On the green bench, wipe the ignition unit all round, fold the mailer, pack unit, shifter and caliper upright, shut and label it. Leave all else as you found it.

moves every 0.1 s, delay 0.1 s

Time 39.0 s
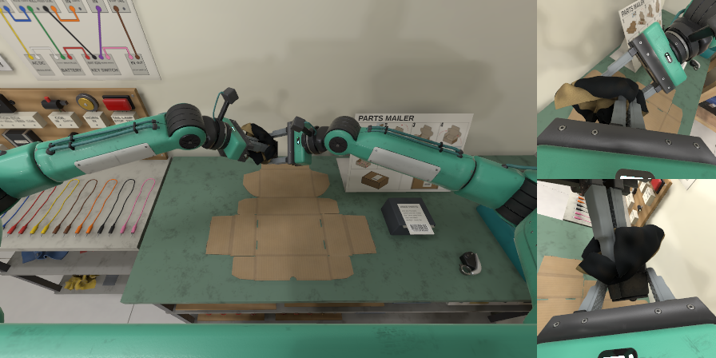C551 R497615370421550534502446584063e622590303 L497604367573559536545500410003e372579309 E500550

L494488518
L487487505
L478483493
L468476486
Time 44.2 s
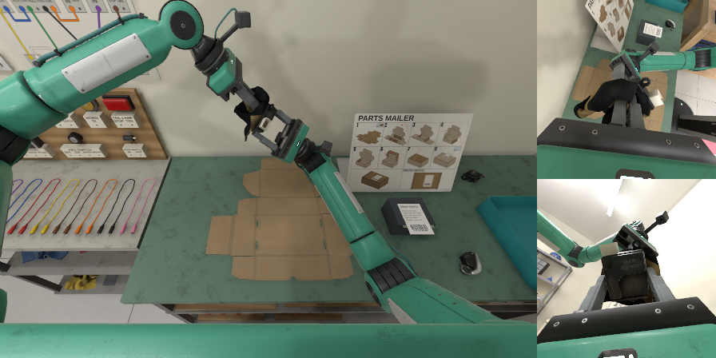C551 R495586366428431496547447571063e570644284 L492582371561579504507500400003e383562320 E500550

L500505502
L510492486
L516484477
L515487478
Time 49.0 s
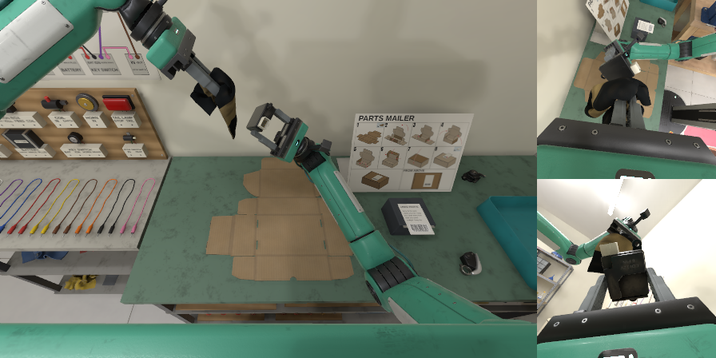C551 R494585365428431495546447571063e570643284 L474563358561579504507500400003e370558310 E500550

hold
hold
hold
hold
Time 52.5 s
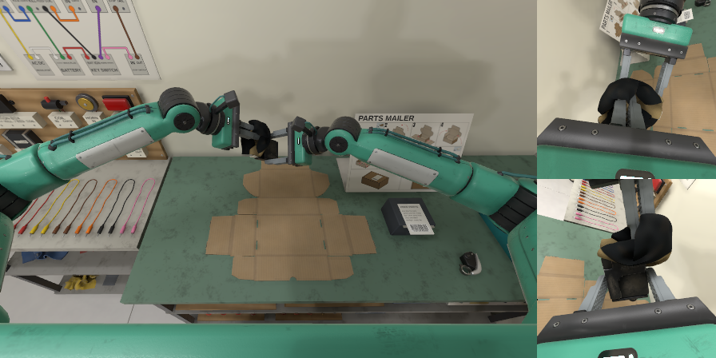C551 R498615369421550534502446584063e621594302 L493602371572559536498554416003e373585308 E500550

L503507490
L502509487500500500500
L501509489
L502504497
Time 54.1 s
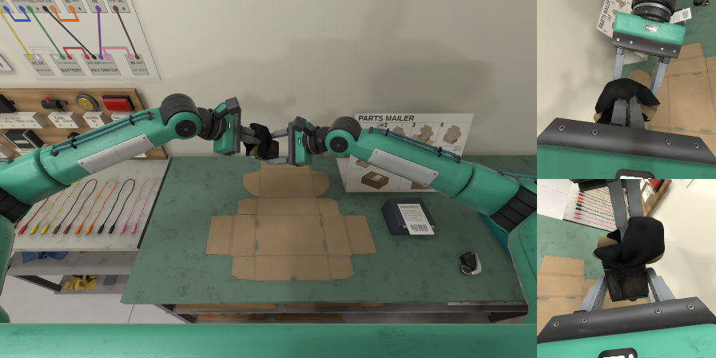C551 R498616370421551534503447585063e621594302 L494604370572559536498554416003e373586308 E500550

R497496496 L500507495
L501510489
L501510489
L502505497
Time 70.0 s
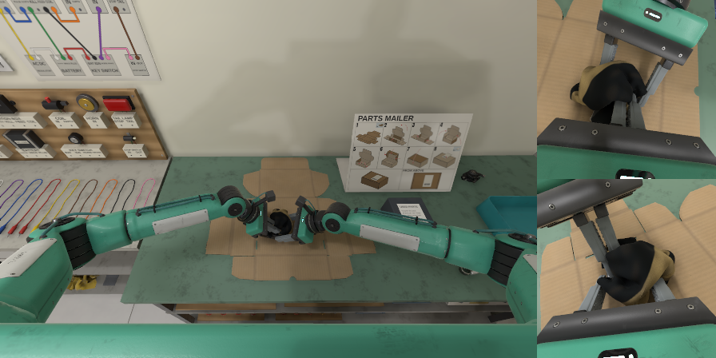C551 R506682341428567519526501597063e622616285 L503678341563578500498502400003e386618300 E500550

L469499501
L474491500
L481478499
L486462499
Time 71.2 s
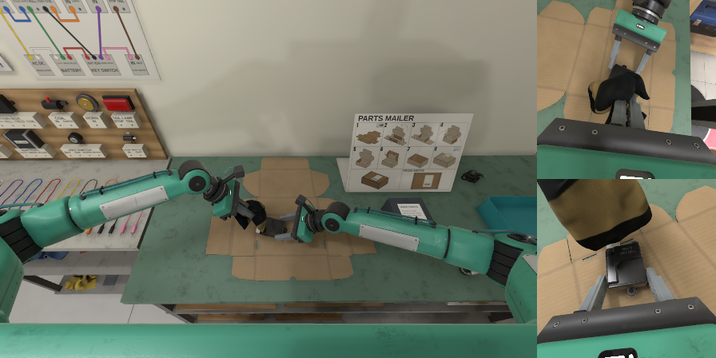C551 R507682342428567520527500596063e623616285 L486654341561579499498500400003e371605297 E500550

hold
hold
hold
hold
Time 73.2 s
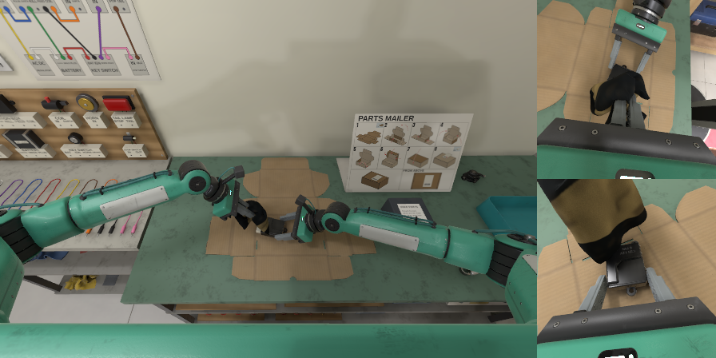C551 R507682342428567520527500596080e623616285 L486654341561579499498500400003e371605297 E500550

hold
hold
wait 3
R499482499500500500503 L495483501501497498500
R498467500499502499500 L490466504501493496500
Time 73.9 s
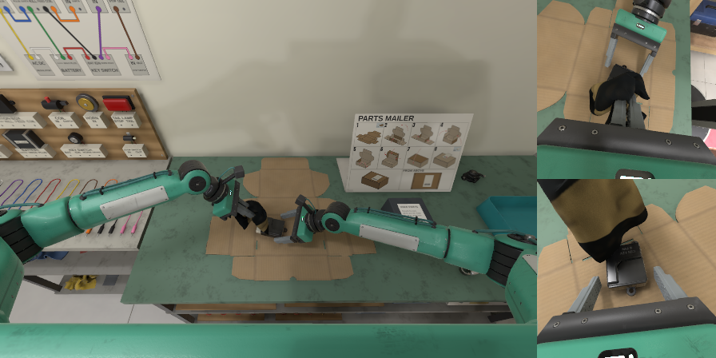C551 R507680342428567520527500596087e623615285 L485652341562578500499500400003e370604296 E500550

R497470501493513495500e498507496 L487460505501492495500
R498484503486526491500e486522493 L487462504501493496500
R498492506481536489500e476525500 L488462505501492496500
R498494507479540488500 L488460505501492495500
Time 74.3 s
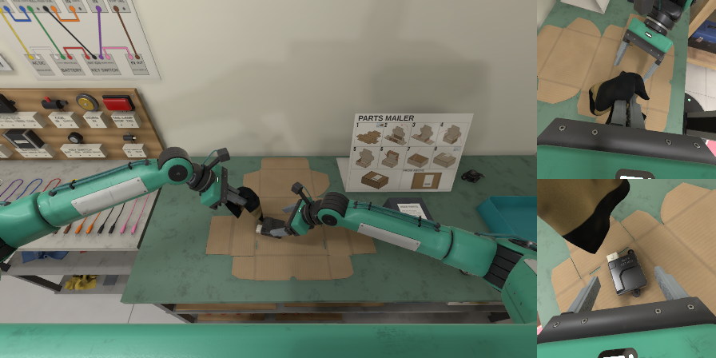C551 R507671344444578528557512581088e619620284 L480635344566574509511502401003e363598293 E500550

R497495506478541488500 L487460505501492495500
R497494504478541487500 L486459505501492495500e486482492
R497494502478541487500 L487460505501492495500e488482493
R497494501478541487500 L488460505501492495500e488484492
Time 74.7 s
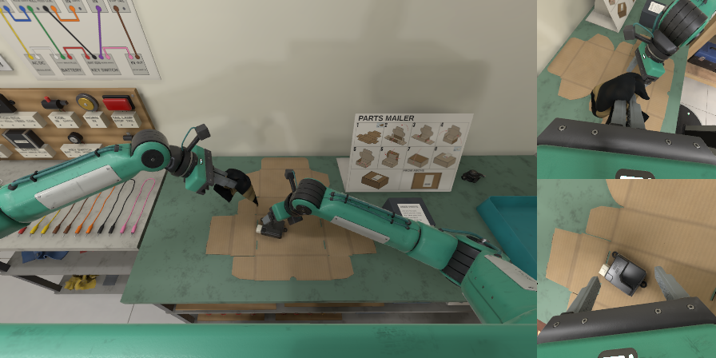C551 R506668346480596521597516521088e602627292 L474616347570568519525502403003e357590289 E500550

R497493500478541486500 L488459505501492495500
R497492499478539487500 L487460505501492496500
R497494498485527491500 L487460505501492496500
R499497498494511496500 L488459505501492495500
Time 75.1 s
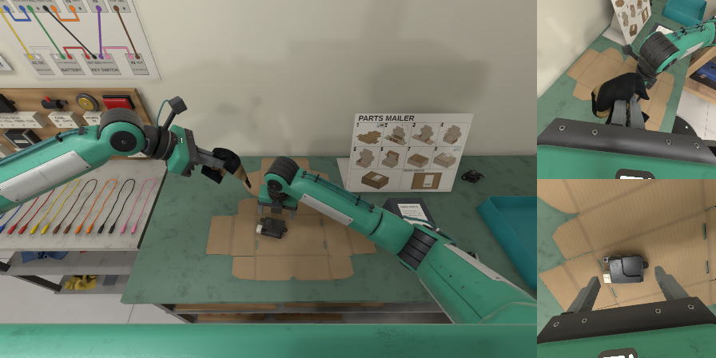C551 R505666346499600501597501474088e585629299 L469602349572564527535501406003e353584285 E500550

L488458505502492495500
L489460504502492496500
L492473503501494497500
L497489501
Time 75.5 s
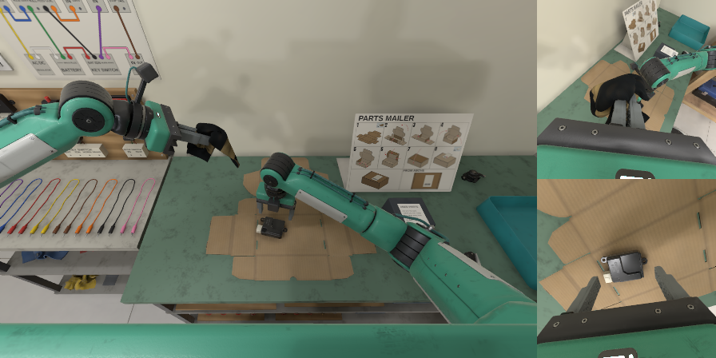C551 R504666346500600501596500472088e584629299 L463586351572559537545500411003e349579283 E500550

hold
hold
hold
R501499499
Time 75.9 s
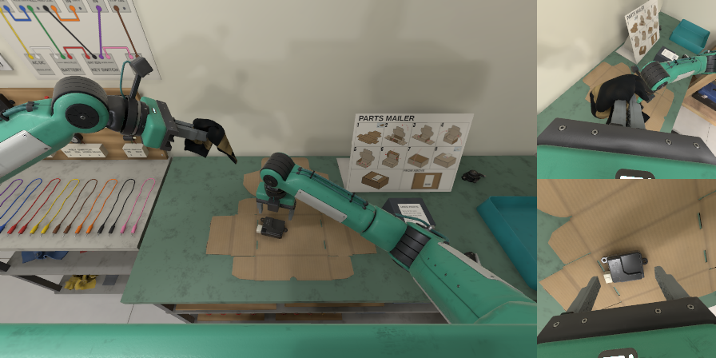C551 R504666346500600501596500473088e584629299 L463586351572559537545500411003e349579282 E500550

L502499498
R502499500
L502499499
L502499499
hold
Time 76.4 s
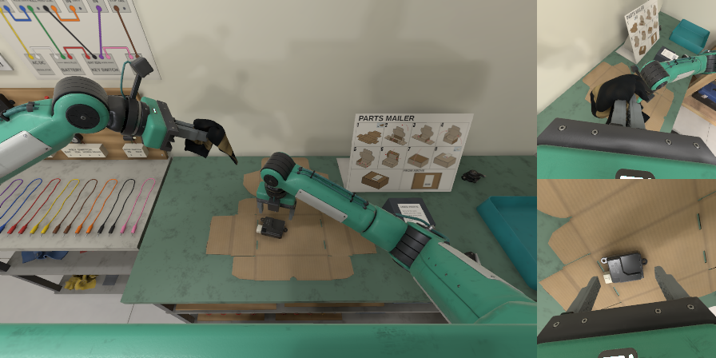C551 R505666346500600501596500473088e584629299 L464586351572559536545500411003e349579283 E500550

hold
R501500499
hold
hold
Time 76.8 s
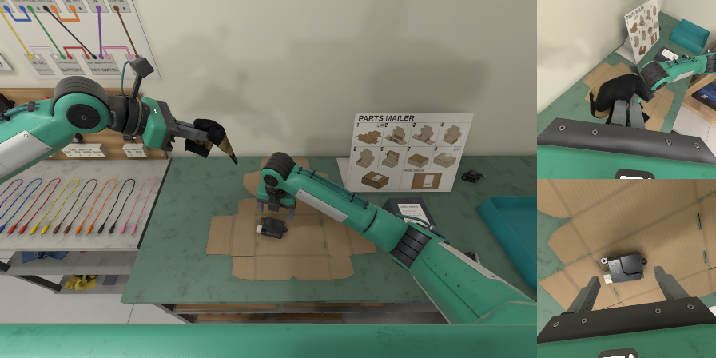C551 R505666346500600501596500473088e584629299 L464586351572559536545500411003e350579283 E500550

R501499499
hold
hold
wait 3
R498512498500499500500
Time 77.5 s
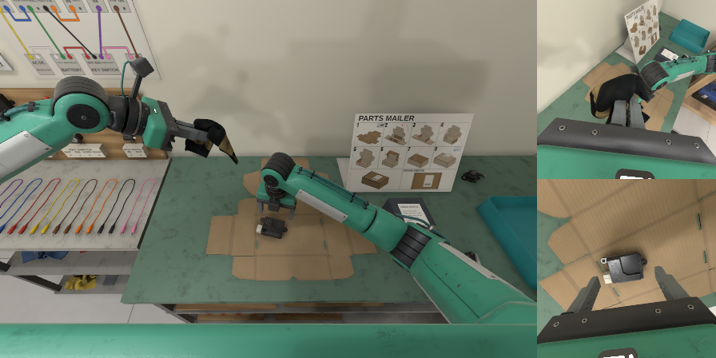C551 R505666346500600501596500473088e584629299 L464586351572559537545500411003e350579283 E500550

R496525498500497500500e496503498
R496529498500497500500
R498524499500498500500
R500521498
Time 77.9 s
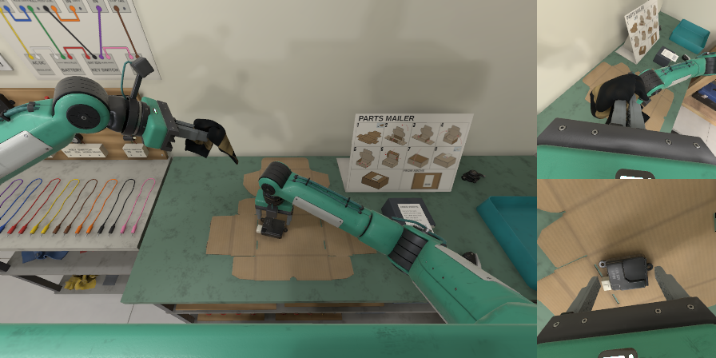C551 R503677346500600500597500476088e583631297 L464586351572559537545500411003e350579283 E500550

R501518499
R501511499
hold
hold
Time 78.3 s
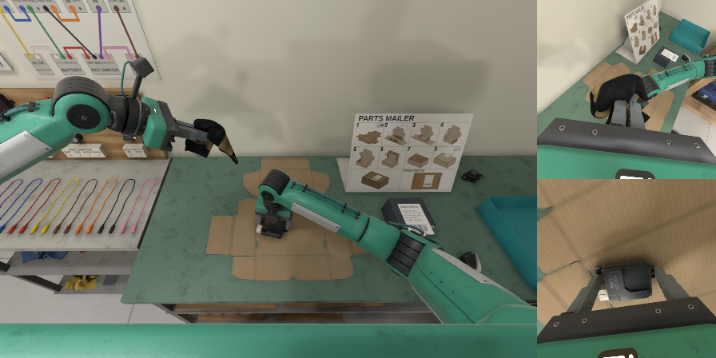C551 R503682346500600500597500476088e582632296 L464586351572559537545500411003e350579283 E500550

R501499499500500500460
R501499500500500500460
R501499500500500500460
R501499499500500501490
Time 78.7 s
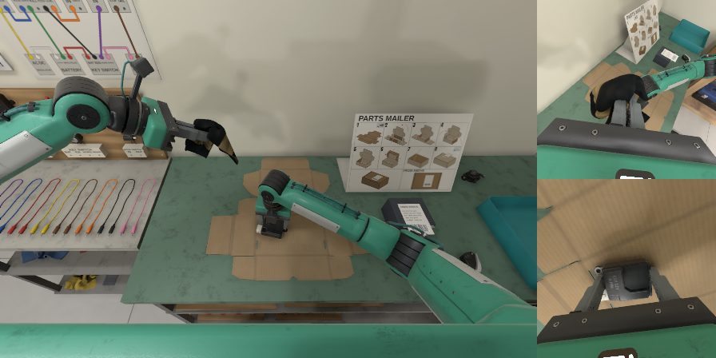C551 R503682346500600500597500476072e582632296 L464586351572559537545500411003e350579283 E500550

R501499499500500501490
R501499499500500500490
hold
hold
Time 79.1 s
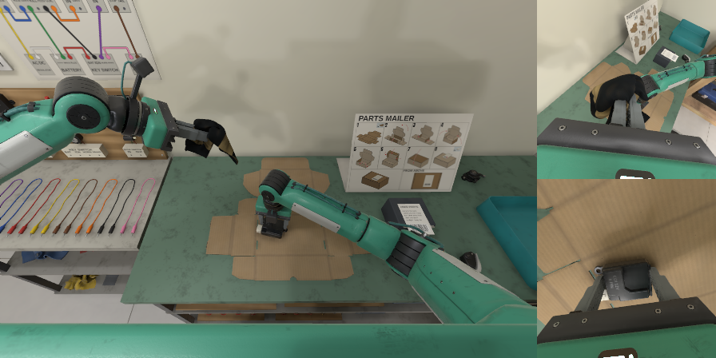C551 R503682346500600500597500476072e582632296 L464586351572559536545500411003e350579283 E500550

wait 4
R501478500 L512511499
R501456501501501502500 L523523500
R500446506502509508500 L529528500
R499448511503517515500e510496501 L527526501e515514517
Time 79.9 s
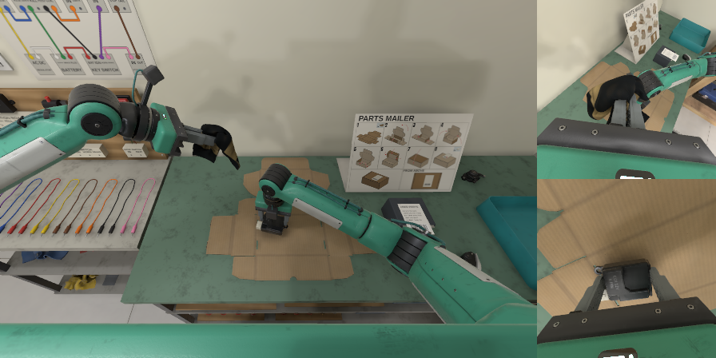C551 R503671347498600501597502474072e584630298 L470593352572559536545500411003e354584287 E500550

R497449517504524521500e512501494 L517516499
R496449522505529525500 L506505498
R497449523504531527500 L501499498
R497448524503530529500
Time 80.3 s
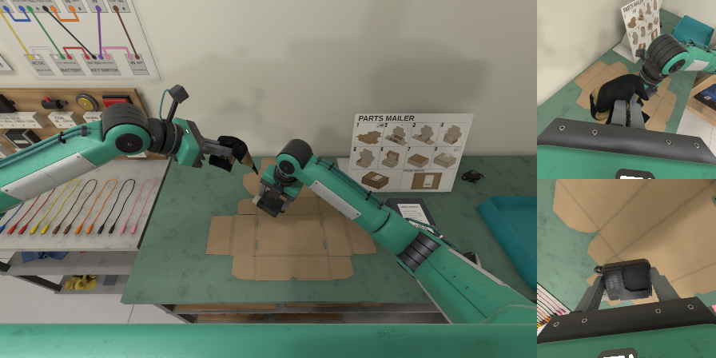C551 R502646356465592516570537439072e588633293 L475599352572559537545500411003e356586289 E500550

R497448524499527531500 L501499499
R497447524496525532500 L503501500
R498446524495524533500 L514510506
R499450522495523531500 L525519512
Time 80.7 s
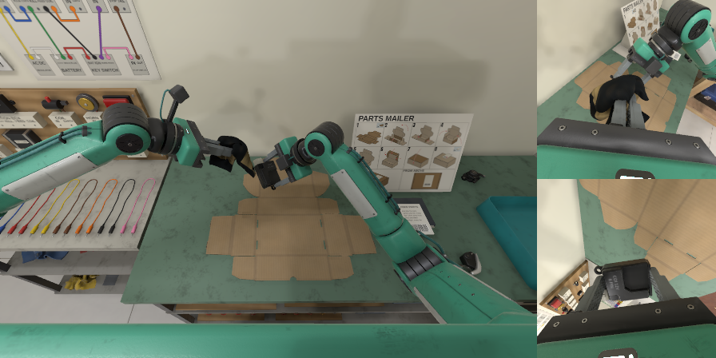C551 R500624367436570532519555419072e583638288 L477600353572559536545500411003e358587291 E500550

R501469514497515520500 L530523514
R501488504 L528522514
L523518511
R500499498 L518514507
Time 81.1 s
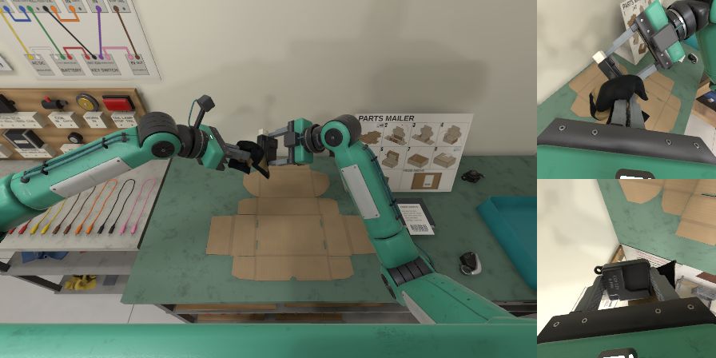C551 R500616370429559539498554416072e579641286 L488609358572559536545500411003e367595299 E500550

L510507503
L504502500
hold
hold
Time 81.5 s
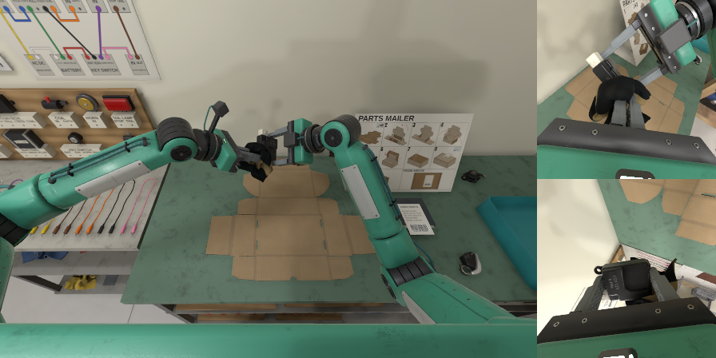C551 R500616370429559539498554416072e579641286 L491612360572559536545500411003e370596300 E500550

hold
hold
R500499498 L500498500
hold
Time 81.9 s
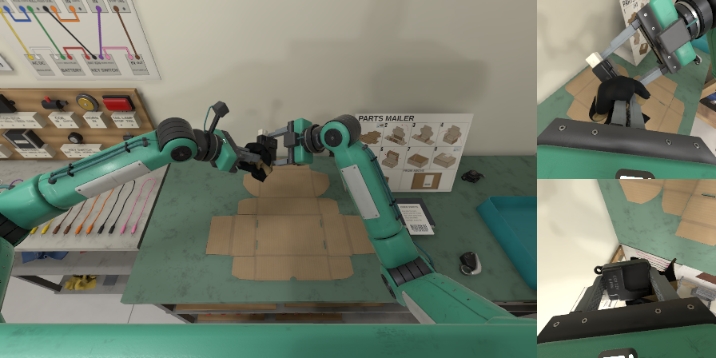C551 R500616370429559539499554416072e579641286 L491612360572559536545500411003e370596300 E500550

hold
R500498499 L500499499
hold
hold
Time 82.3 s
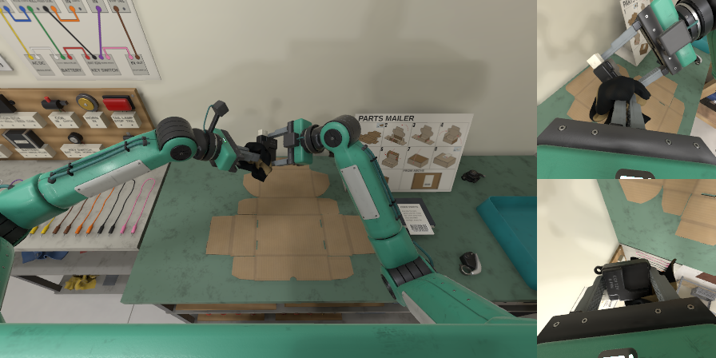C551 R500616370429559539499554416072e579641286 L491612360572559537545500411003e369596300 E500550

hold
hold
L502500499
L503500501
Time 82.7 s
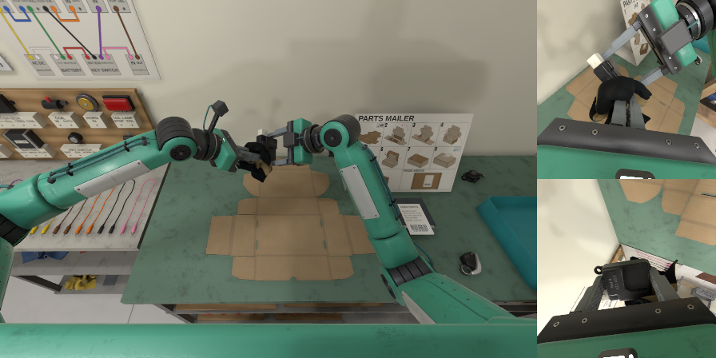C551 R500616370429559539499554416072e579641286 L491612360572559537545500411003e370596300 E500550

L504496510
L504490519
L504487524
L503488521
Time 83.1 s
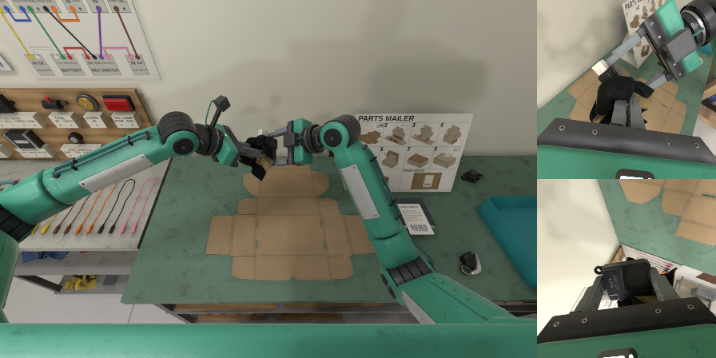C551 R500616370430559540498554416072e579641286 L492609366572559536545500411003e373595304 E500550

L502497504
L502509486
L502516476
L503516477
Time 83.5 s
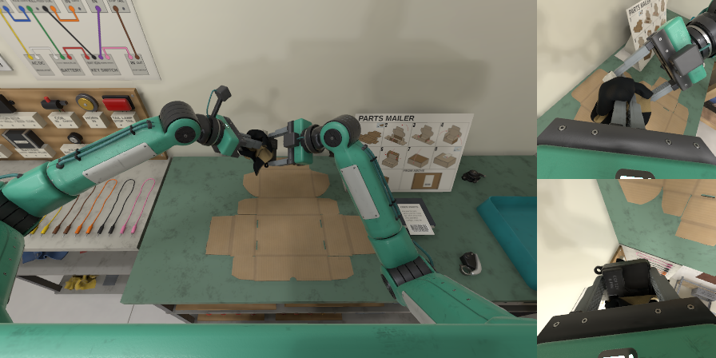C551 R500617370430559539499554416072e579641286 L492609366572559537545500411003e372596303 E500550

L503506494
L503495512
L504487523
L503488522
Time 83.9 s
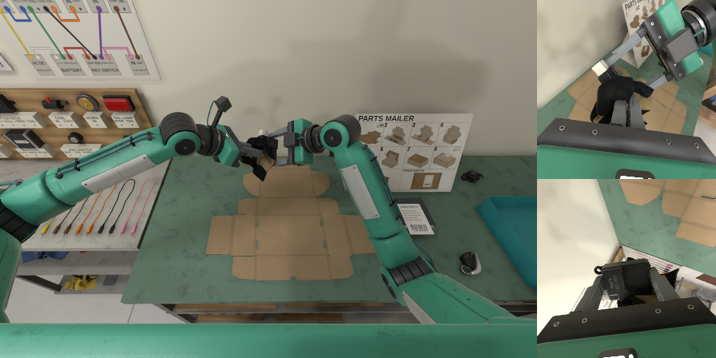C551 R501617371430559540498554416072e580641286 L493610366572559536545500411003e373595304 E500550

L503498505
L502510486
L502517476
L503516477
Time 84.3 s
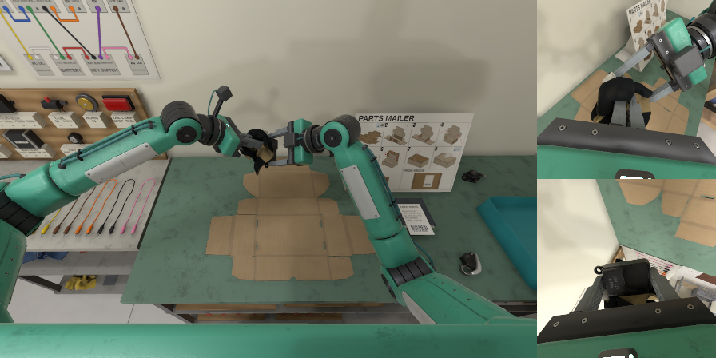C551 R501617370430560539499554416072e580641286 L493610365572558537545501411003e372596303 E500550

L503506494
L504495512
L504489523
L503489521
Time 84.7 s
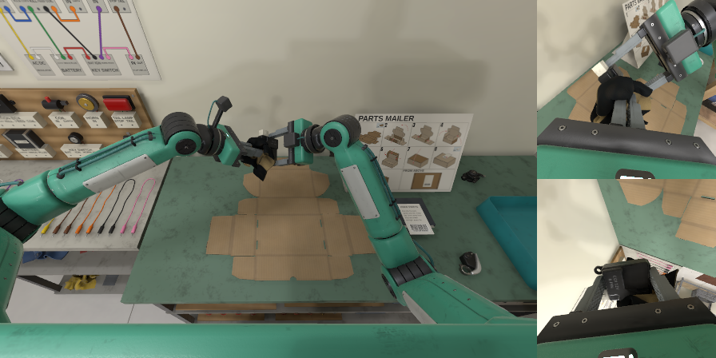C551 R501617371430560540498554416072e580641286 L493610366572559536545500411003e374596305 E500550

L502498504
L502509487
L502517477
L502516475
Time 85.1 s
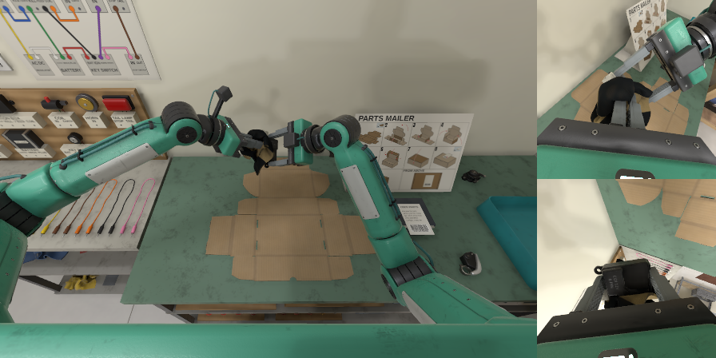C551 R501617370430560539499554416072e580641286 L493610367572558537545501411003e373597303 E500550

L496506479
L488494485
L477482486
L469474482
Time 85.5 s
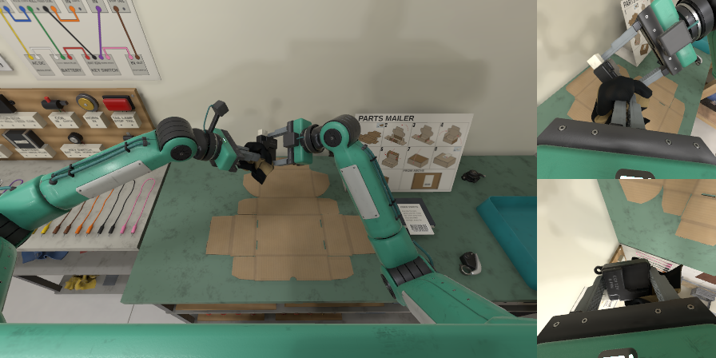C551 R500616370429559539499554416072e579641286 L489610359572559537545500411003e366595298 E500550

L465469479
L467470480
L479481487
hold
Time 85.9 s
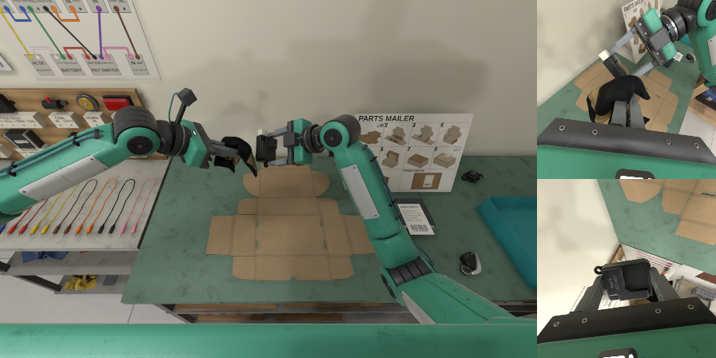C551 R500616370429559539499554416072e579641286 L475598352572559537545501411003e356587289 E500550

hold
hold
hold
hold
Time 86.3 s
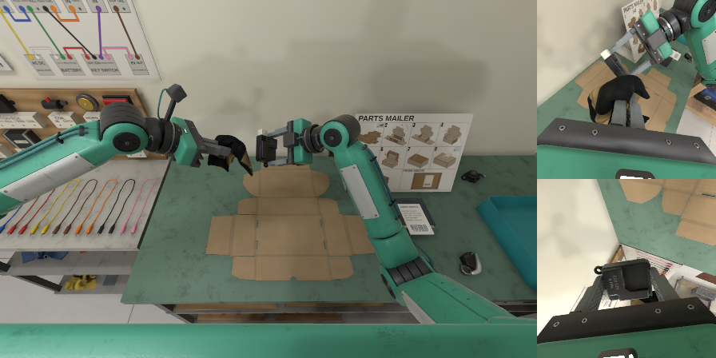C551 R500616370429559539499554416072e579641286 L474598352572559536545500411003e355587288 E500550

hold
hold
L501499499
hold
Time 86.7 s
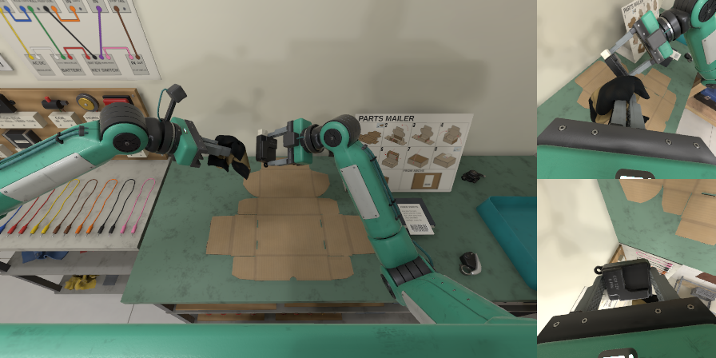C551 R500616370429559539499554416072e579641286 L474598352572559537545500411003e355587289 E500550

hold
hold
hold
hold
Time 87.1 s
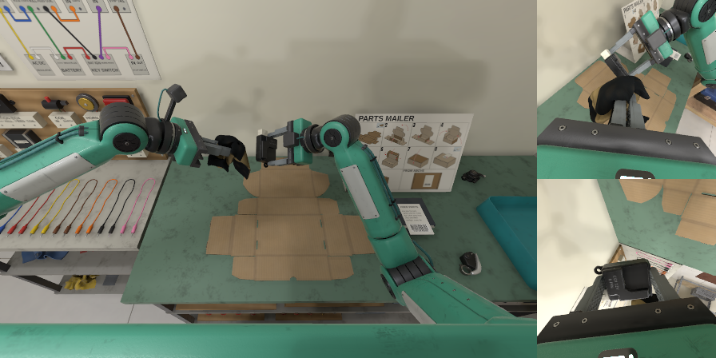C551 R500616370429559539499554416072e579641286 L474598352572559537545500411003e355587289 E500550

hold
hold
hold
hold
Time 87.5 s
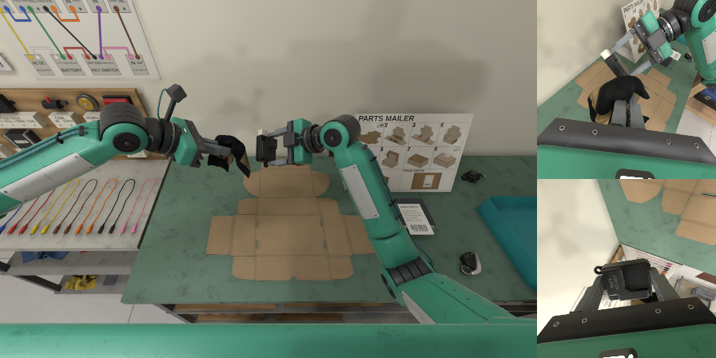C551 R500616370429559539499554416072e579641286 L474598352572559537545500411003e355587289 E500550

hold
R500498498514489493500 L503487519
R499497498528477486500 L504477536
R500497499533472483500 L504481529
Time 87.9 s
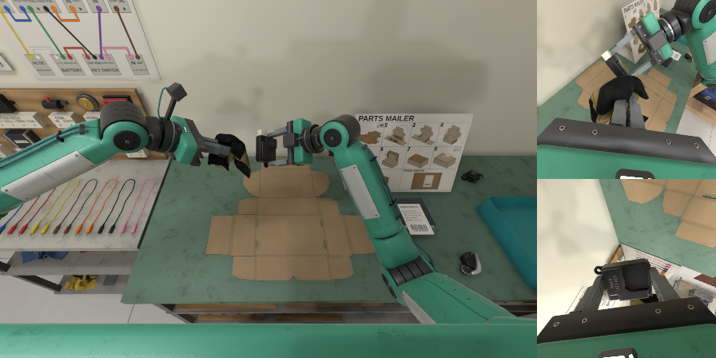C551 R500616370429559540518569430072e584638288 L475593360572559536545500411003e359586294 E500550

R500498498533472482500
R498496496534472482500 L500498499
R497496495534472482500
R498497497533472482500
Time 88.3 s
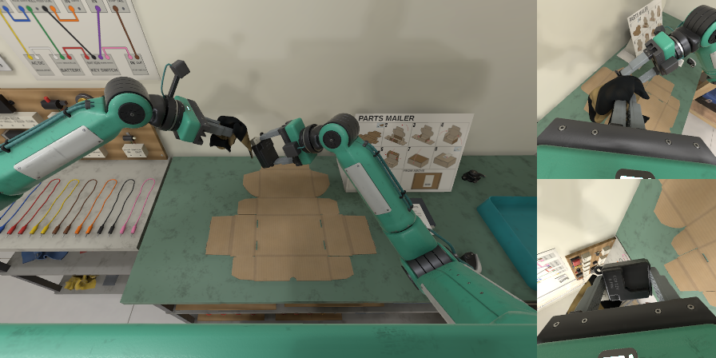C551 R499615369429559539554581476072e594632291 L475592362572559537545500411003e360586295 E500550

R499497498533473482500
R499497498533472483500
R499496497534472482500
R499496497534472482500
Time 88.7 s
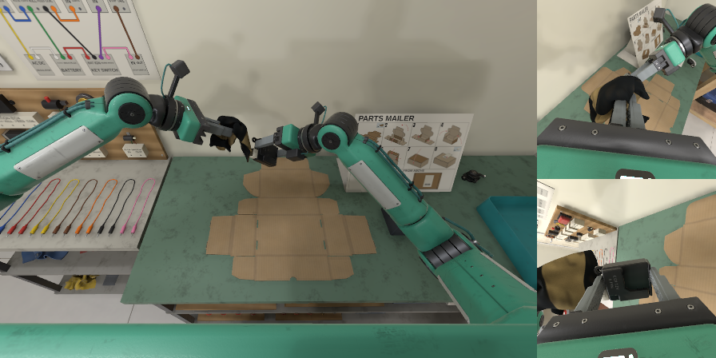C551 R498615369429559539571559539072e602624295 L475592362572559536545500411003e360586295 E500550

R498497497533472482500
R498497497533472482500
R499497497534473482500
R499496497534473483500
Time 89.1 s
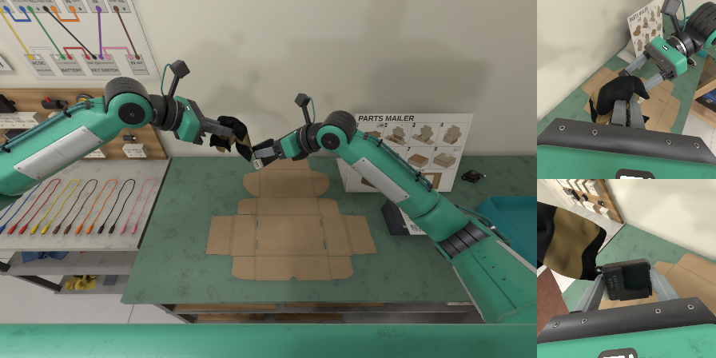C551 R497614368429559539554510583072e608616298 L475592362572559537545500411003e360586295 E500550

R499496497533472482500 L503501499
R498496497533472482500 L514510505
R499497498531474483500 L525519512
R500498499520484490500 L530523515
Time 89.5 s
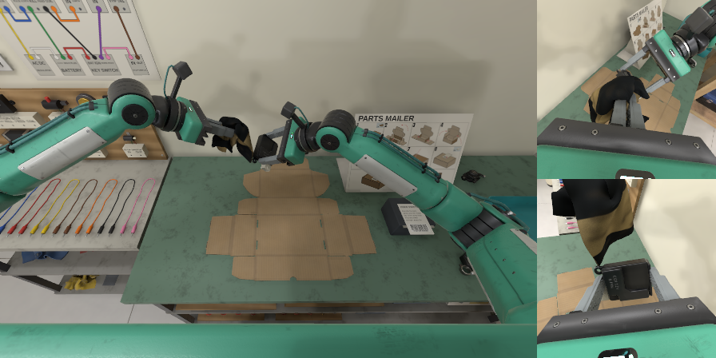C551 R496613368429559539513456589072e612608301 L479595364572559536545500411003e365589299 E500550

L528522513
R500499498501499500500 L523518510
L518513507
L510507504
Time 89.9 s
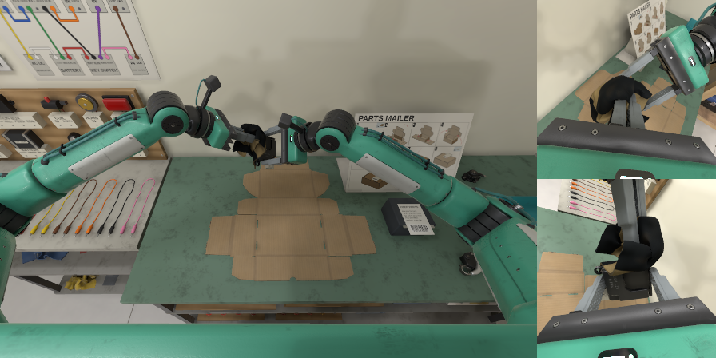C551 R495613367429559539502446584072e612607301 L490604369572559536545500411003e373594304 E500550

hold
hold
hold
hold
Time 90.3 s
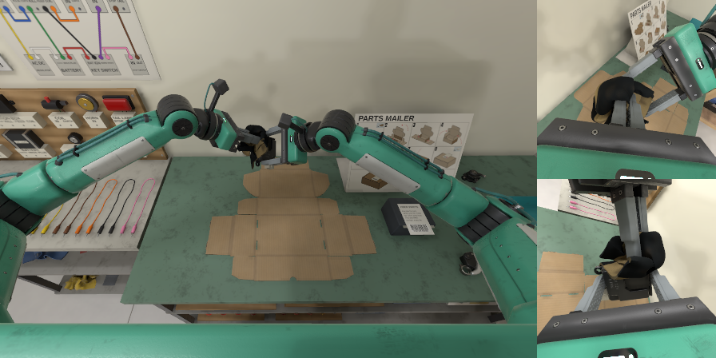C551 R496613367429559539502446584072e612607301 L491605370572559537545500411003e373594305 E500550

hold
L501500499
L502500499
L503503497
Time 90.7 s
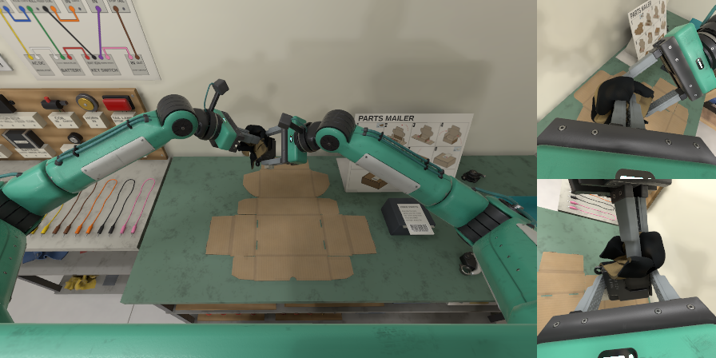C551 R496613367429559539502446584072e612607301 L491605370572559537545500411003e374594305 E500550

L503509488
L502514479
R499497498 L502516475
L502514481
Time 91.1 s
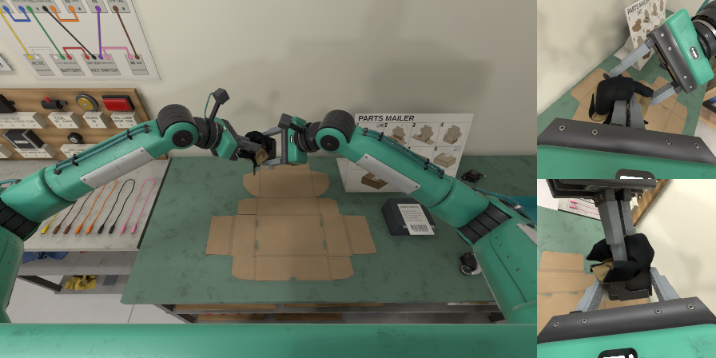C551 R496613367430559539502446584072e612607301 L492610364572558537545500411003e371597302 E500550

L502503499
L503493515
L503487523
L503489519
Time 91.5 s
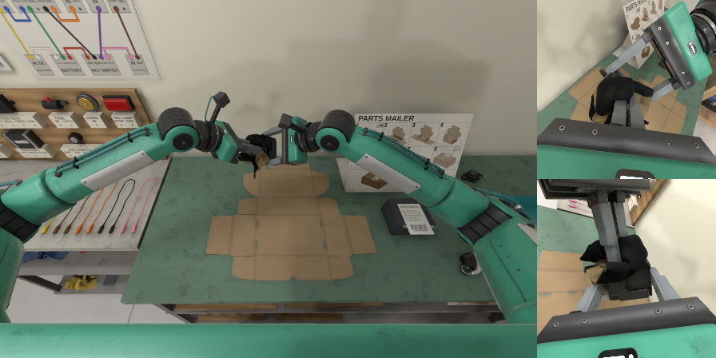C551 R496613368430559540502446584072e612607301 L492608367572559536545500411003e373596304 E500550

L502500501
L502510484
L502516476
L502514480
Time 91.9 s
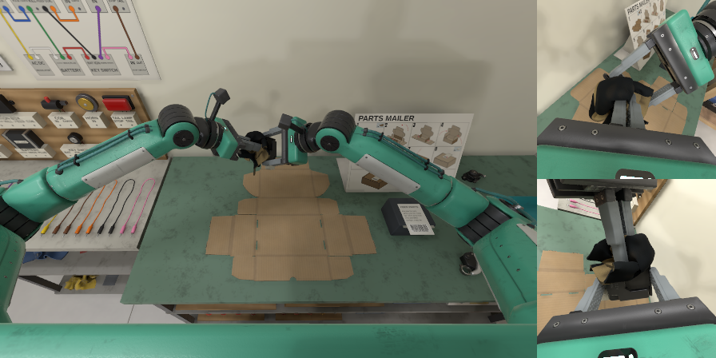C551 R496613367430559539502446584072e612607301 L492610364572558537545500411003e372598302 E500550

L503504498
L503493515
L503487524
L503490519
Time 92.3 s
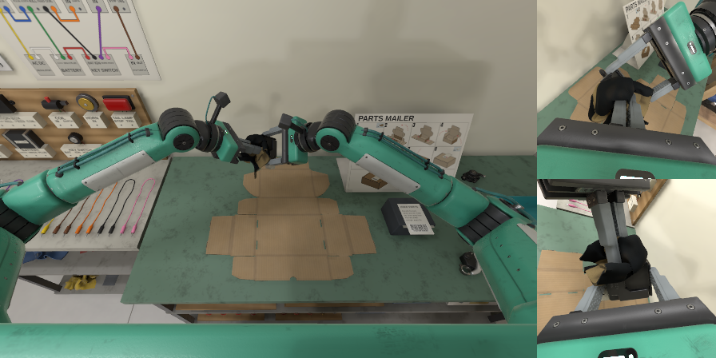C551 R496613368430559540502446584072e612607301 L492608367572559536545500411003e373597304 E500550

L502500501
L502510485
L502516476
L502515480
